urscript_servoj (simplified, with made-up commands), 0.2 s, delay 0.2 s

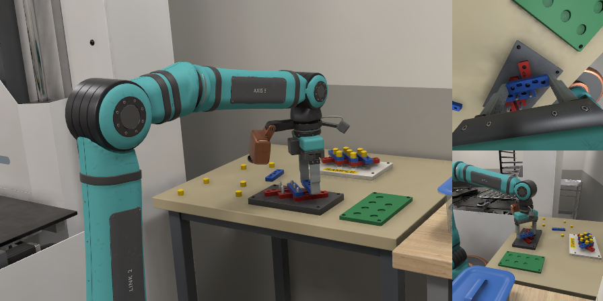R joints -4 -1 101 0 79 -143, 648 45 53, 0 0 -100, -54 -84 0, 82. Camera -495 -1001 549, 63 74 -25, 74 -66 -8
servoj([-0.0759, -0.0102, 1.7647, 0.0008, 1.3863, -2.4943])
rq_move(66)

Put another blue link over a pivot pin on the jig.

servoj([-0.0756, -0.0080, 1.7758, 0.0006, 1.3734, -2.4943])
rq_move(89)
